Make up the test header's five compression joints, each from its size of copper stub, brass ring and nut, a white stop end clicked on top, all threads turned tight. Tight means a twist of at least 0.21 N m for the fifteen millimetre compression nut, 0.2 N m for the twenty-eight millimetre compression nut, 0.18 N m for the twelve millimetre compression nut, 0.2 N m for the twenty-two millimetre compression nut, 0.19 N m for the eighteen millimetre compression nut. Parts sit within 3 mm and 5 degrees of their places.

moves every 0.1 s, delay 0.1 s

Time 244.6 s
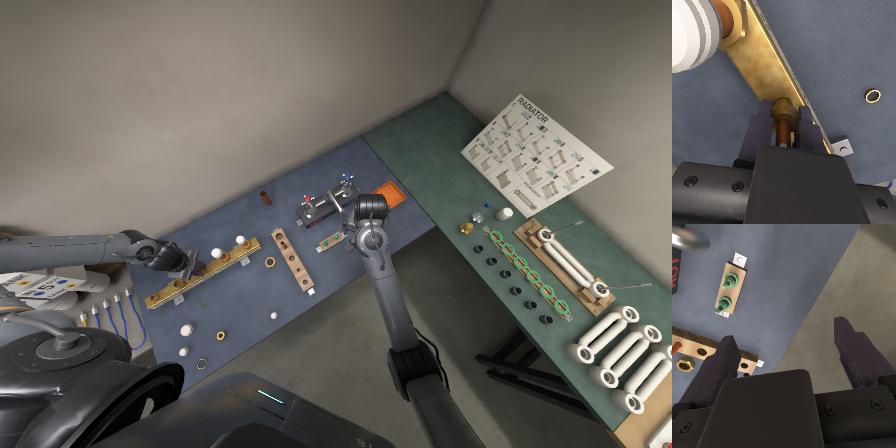C569 R522681308500600500592500462094e542642222 L375718288500600500478500403024e356579267 E522569

L500501499500557500500
L500501499500556500500
L500501499500556500500
L500501499500557500500
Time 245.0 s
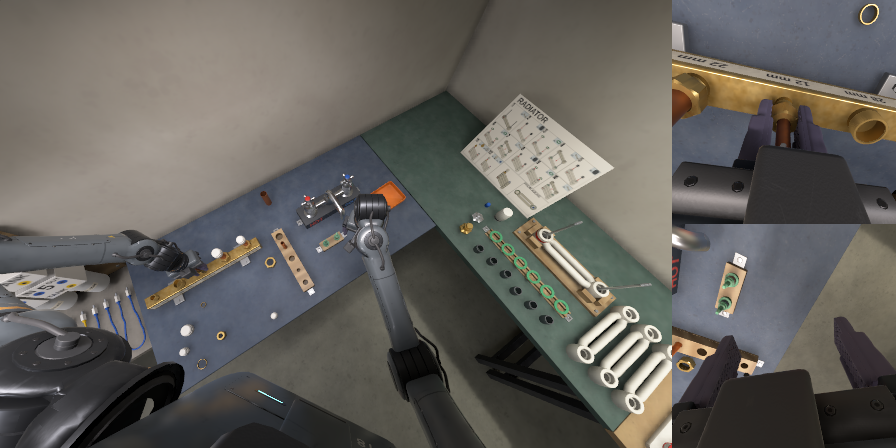C569 R522681308500600500592500462094e542642222 L375719288500600500412500452024e356579267 E522569

L500501500500557500500e502500505
L499501500500557500500
L499501500500561500500
L499501500500558500500
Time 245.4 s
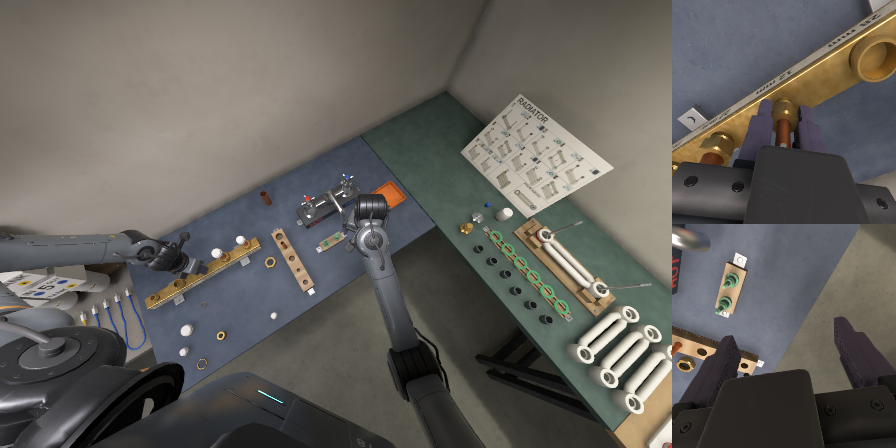C569 R522681308500600500592500462094e542642222 L375719288500600500406500534024e357578268 E522569

L499501500500555500500
L499501500500548500500
L499501500500537500500
L499501500500521500500
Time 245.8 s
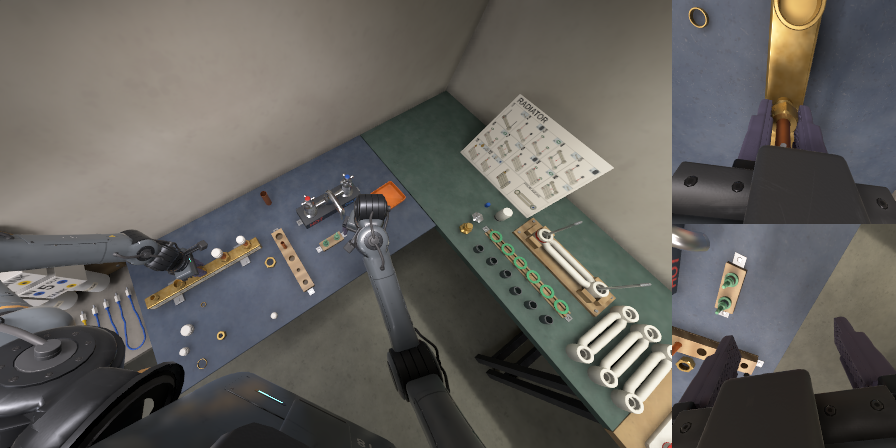C569 R522681308500600500592500462094e542642222 L375719288500600500459500591024e357578268 E522569

hold
hold
L500500500
hold
hold
hold
L500500500500500500510
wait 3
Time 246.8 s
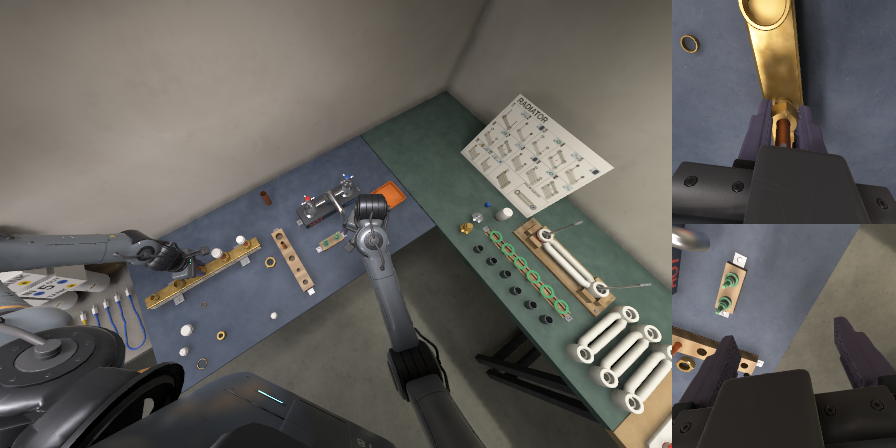C569 R522681308500600500592500462094e542642222 L375719288500600500477500597024e357579268 E522569

hold
hold
L500500500500499500500
L500501500500487500500
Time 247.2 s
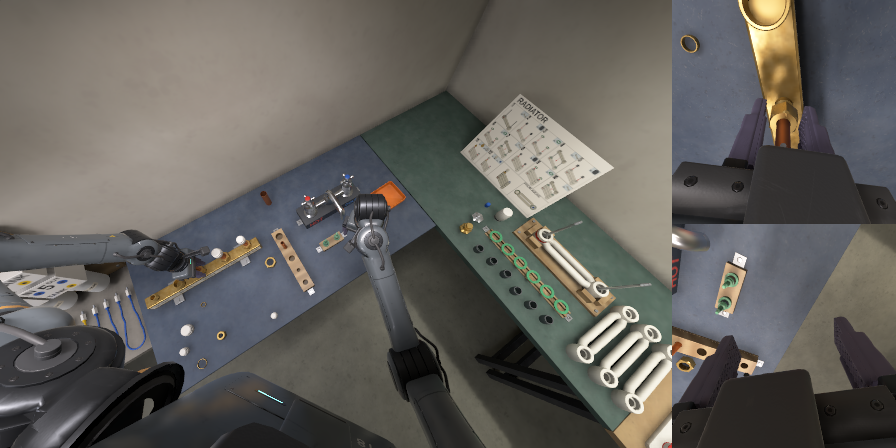C569 R522681308500600500592500462094e542642222 L375719288500600500477500597034e357579268 E522569

L500501500500471500500
L500501500500457500500
L499500500500448500500
L499500499500445500500
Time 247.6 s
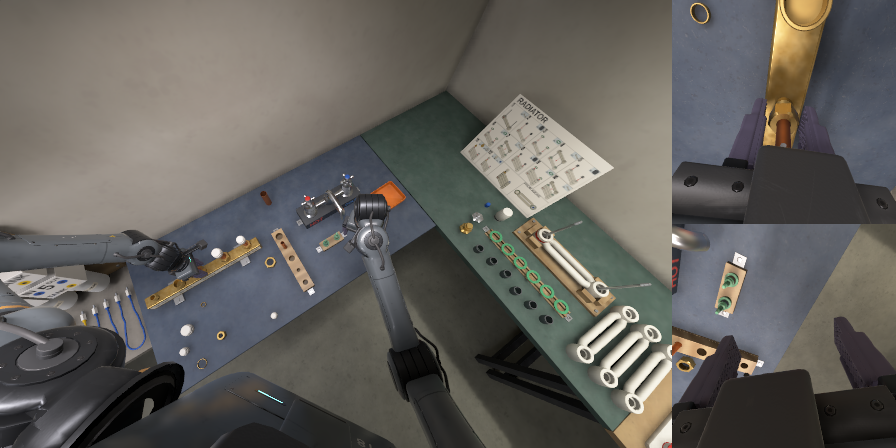C569 R522681308500600500592500462094e542642222 L375719288500600500441500581034e357579268 E522569

L500500500500444500500
L501500500500444500500
L500500500500444500500
L500500500500444500500
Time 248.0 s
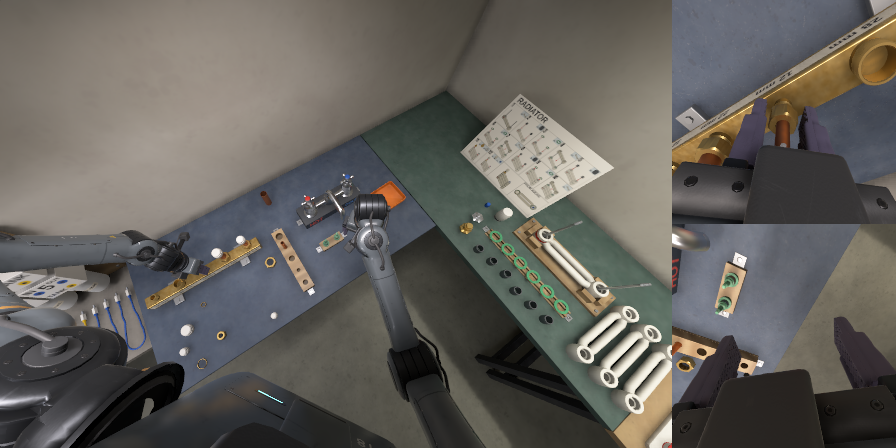C569 R522681308500600500592500462094e542642222 L375719288500600500400500509034e357579267 E522569

L499500500500444500500
L500500501500444500500
L500500500500444500500
L500500500500444500500
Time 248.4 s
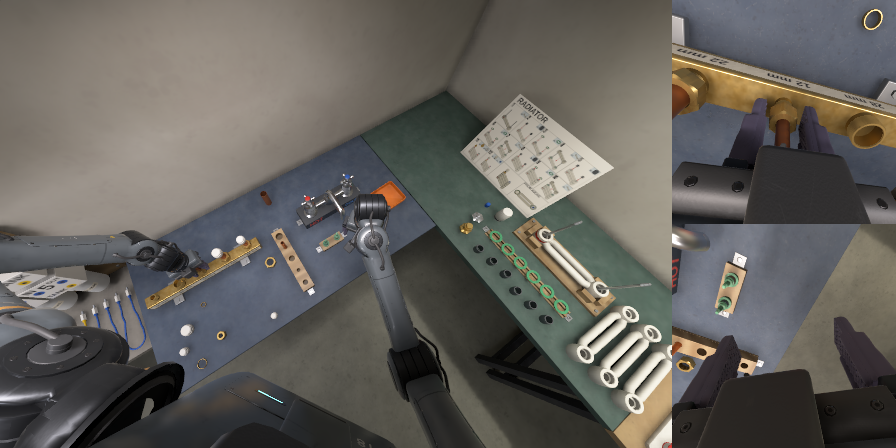C569 R522681308500600500592500462094e542642222 L375719288500600500428500431034e357579267 E522569

L500500500500444500500
L500500500500444500500
L500500500500444500500
L500500499499444500500
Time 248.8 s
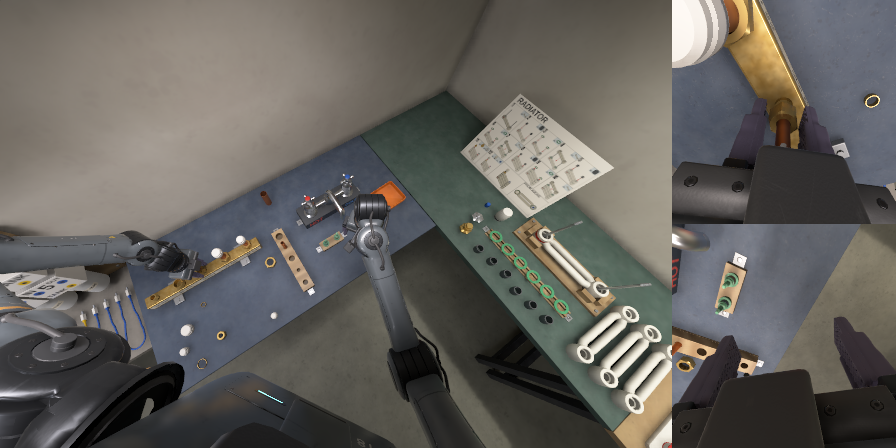C569 R522681308500600500592500462094e542642222 L375719288500600501504501400034e357579267 E522569

L500500500500444500500
L500500500500444500500
L500500500500444500500
L500500501500444500500
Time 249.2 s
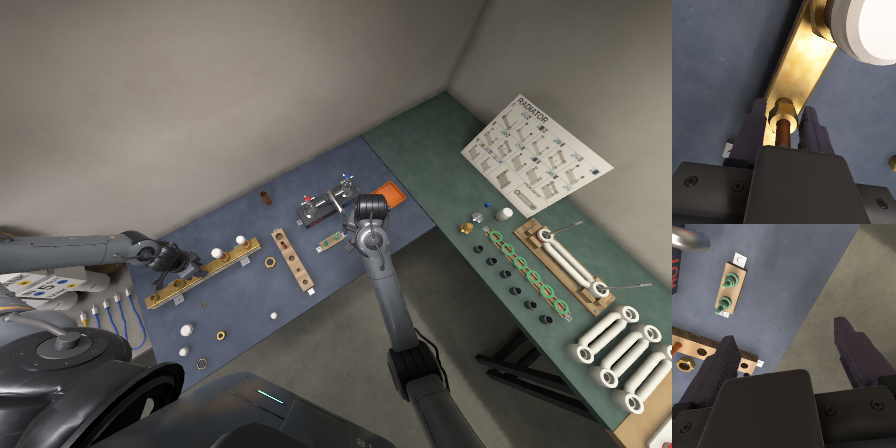C569 R522681308500600500592500462094e542642222 L375719288500600500578500437034e356579267 E522569

L500500500500444500500
L500500500500444499500
L500500500500445499500
L500500500500452500500
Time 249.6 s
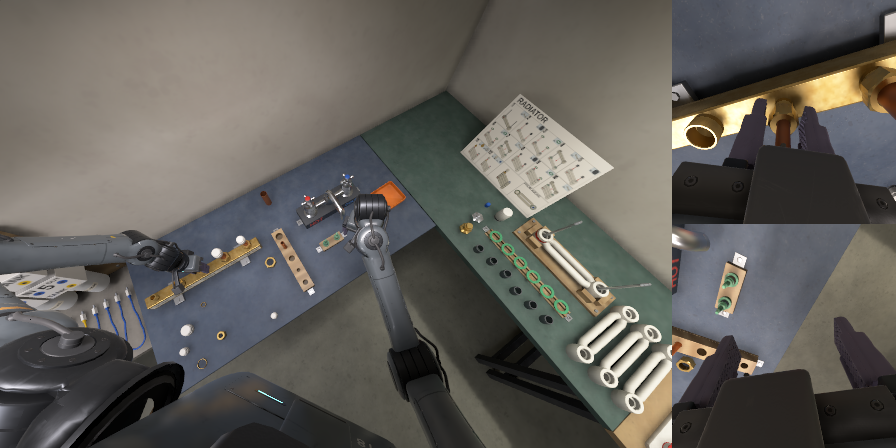C569 R522681308500600500592500462094e542642222 L375719288500600500598500517034e356579267 E522569

L500500500500461500466
L500500500500477500500
L500500500500491500500
hold
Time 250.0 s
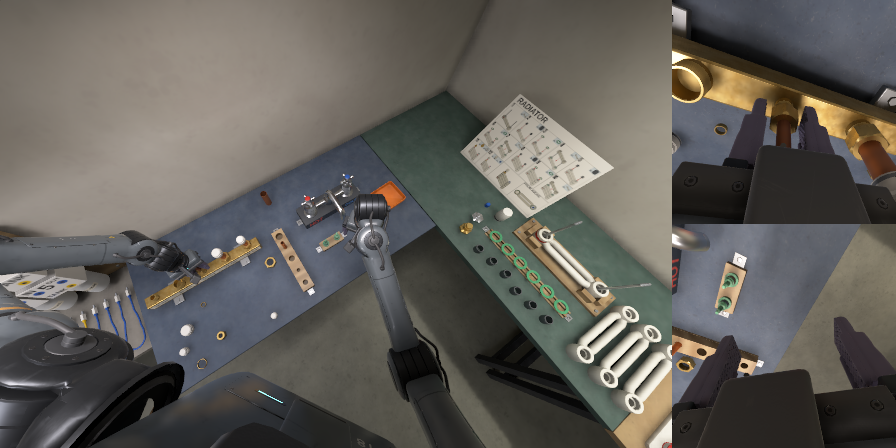C569 R522681308500600500592500462094e542642222 L375719288500600500573500568034e356579266 E522569

hold
hold
hold
hold
L500500500500517500500
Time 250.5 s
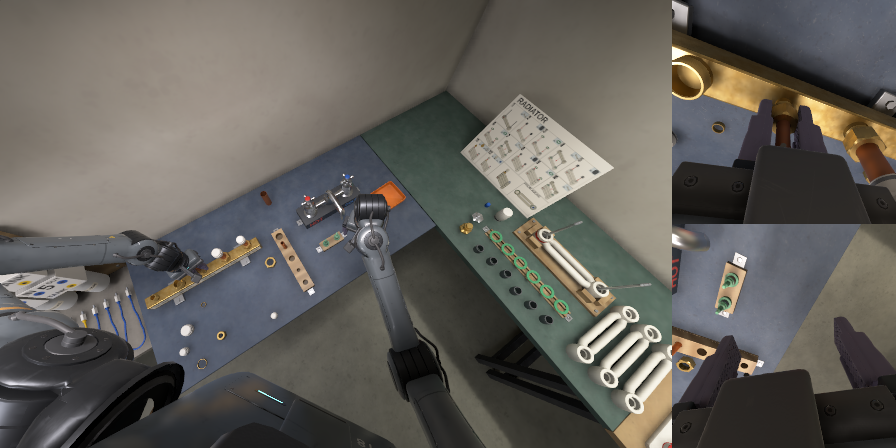C569 R522681308500600500592500462094e542642222 L375719288500600500572500569024e356579266 E522569

L500500500500535500500
L500500500500546500500
L500500500500552500500
L500500499500555500500
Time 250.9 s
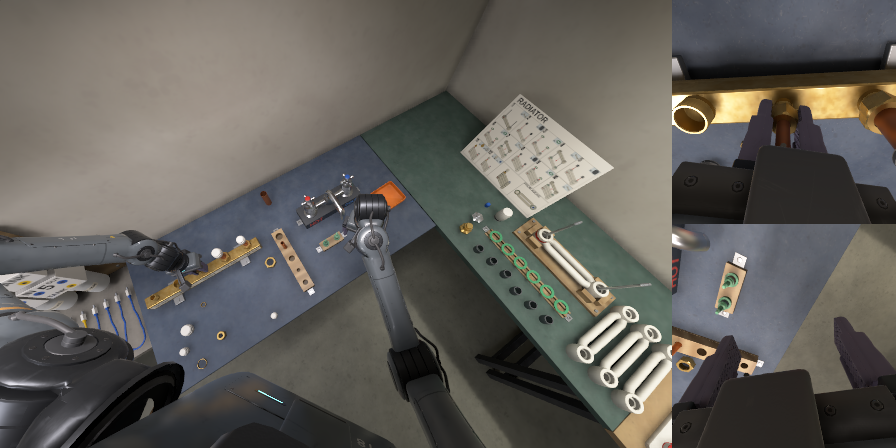C569 R522681308500600500592500462094e542642222 L375719288500600500598500522024e356579266 E522569

L500500499500556500500
L500500500500556500500
L500500500500556500500
L500500500500556500500
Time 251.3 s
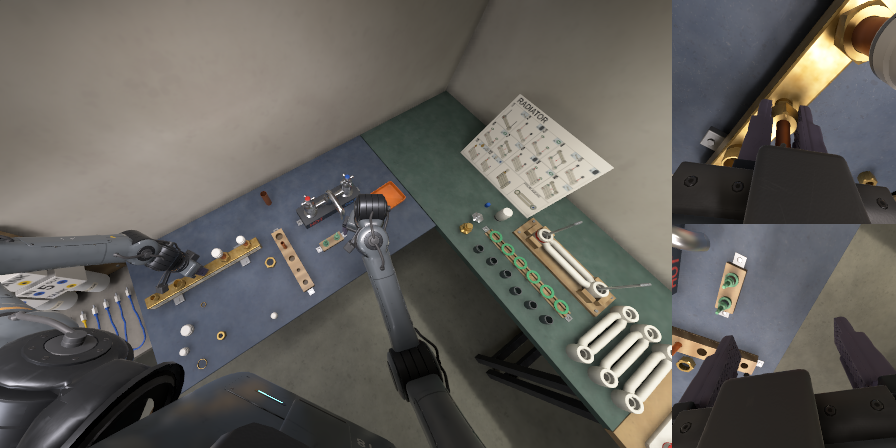C569 R522681308500600500592500462094e542642222 L375719288500600500581500441024e356579266 E522569

L500500500500556500500
L500500500500556500500
L500500500500556500500
L500500500500556500500
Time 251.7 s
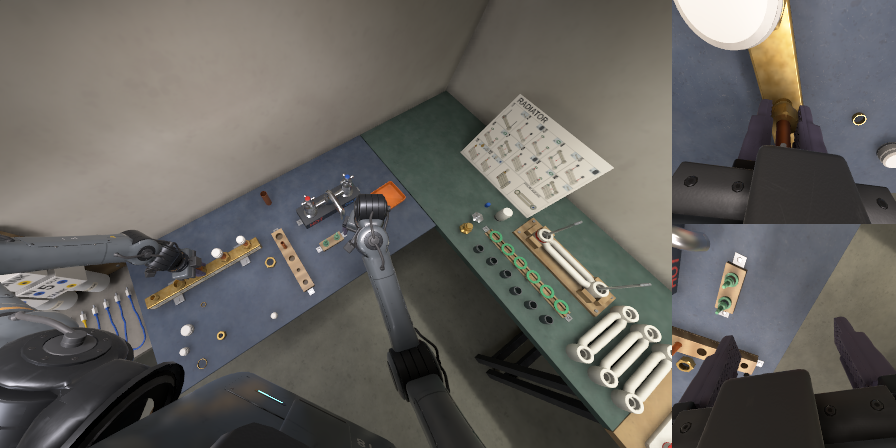C569 R522681308500600500592500462094e542642222 L375719288500600500509500400024e356580267 E522569

L500500500500556500500
L500500500500557500500
L500500500500557500500
L500500500500556500500
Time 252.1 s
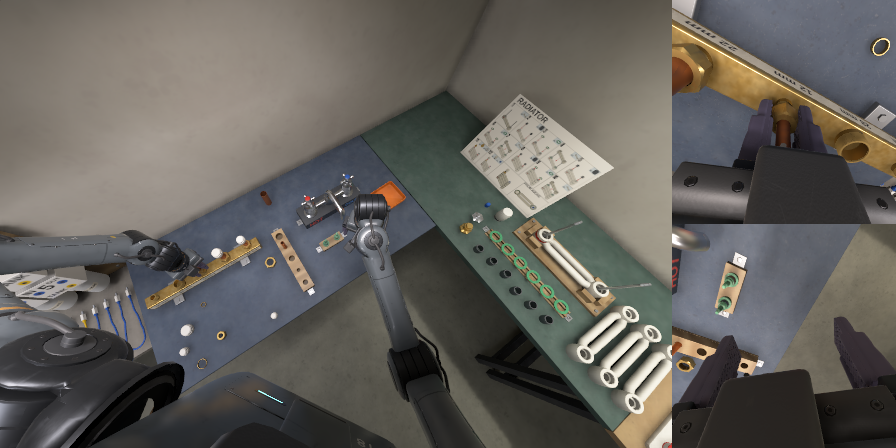C569 R522681308500600500592500462094e542642222 L375719288500600500431500428024e356580267 E522569

L500500500500556500500
L500500500500556500500
L500500500500556500500
L500500500500556500500
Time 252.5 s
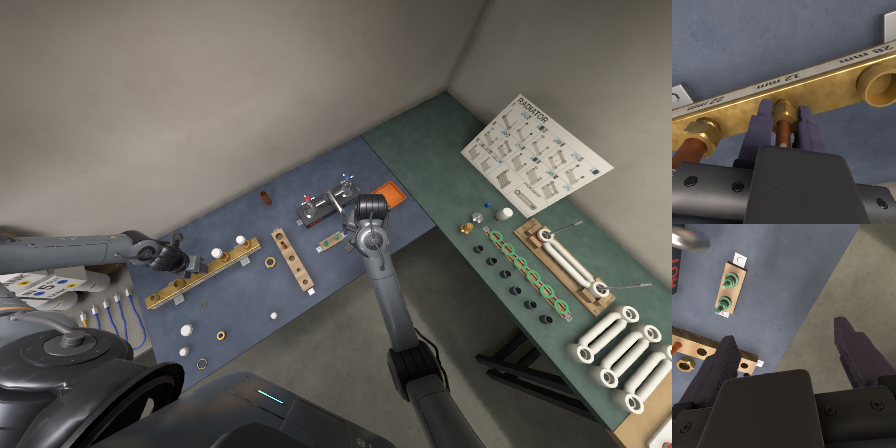C569 R522681308500600500592500462094e542642222 L375719288500600500400500504024e356580267 E522569

L500500500500556500500
L500500500500556500500
L500500500500554500500
L500500500500546500500
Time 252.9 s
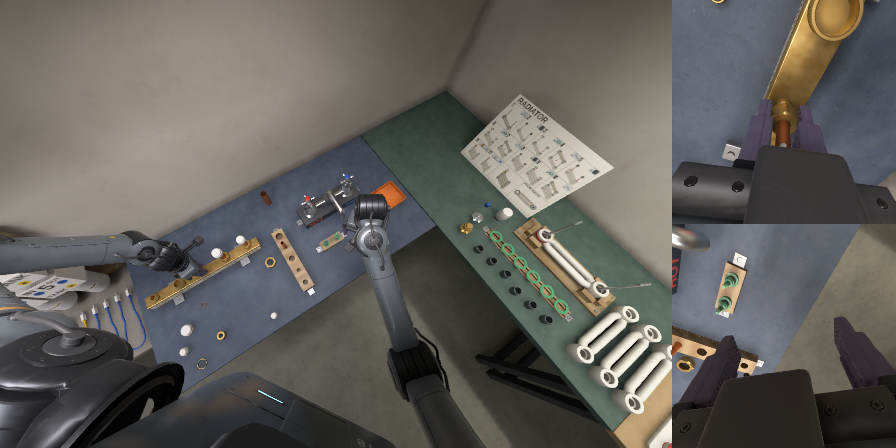C569 R522681308500600500592500462094e542642222 L375719288500600500437500578024e356580267 E522569

L500500500500536500500
L500500500500521500500
hold
hold
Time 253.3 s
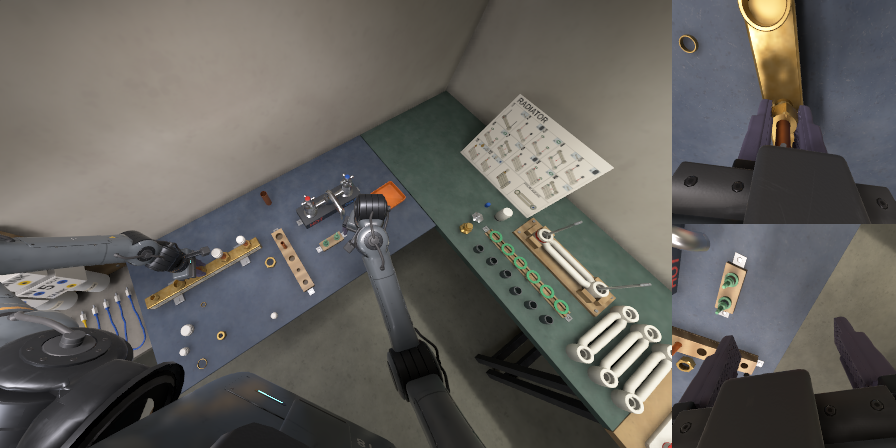C569 R522681308500600500592500462094e542642222 L375719288500600500477500597024e356580267 E522569

hold
L500500500500500500510
hold
hold
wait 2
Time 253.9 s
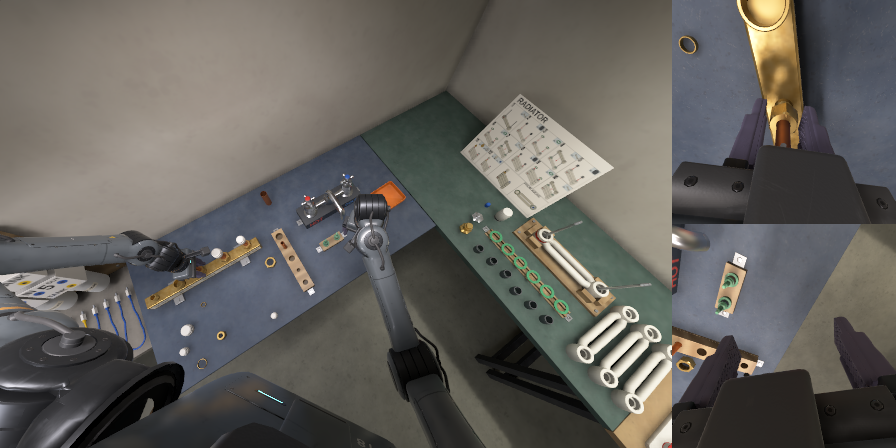C569 R522681308500600500592500462094e542642222 L375719288500600500477500597034e356580267 E522569

hold
L500500500500491500500
L500500500500475500500
L500500500500461500500
L500500500500451500500
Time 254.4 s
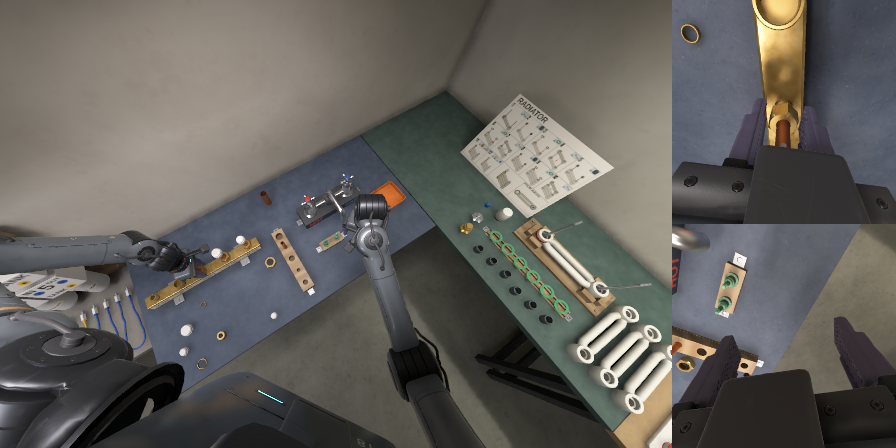C569 R522681308500600500592500462094e542642222 L375719288500600500460500592034e356580267 E522569

L500500499500446500500
L500500500500444500500
L500500500500444500500
L500500500500444500500
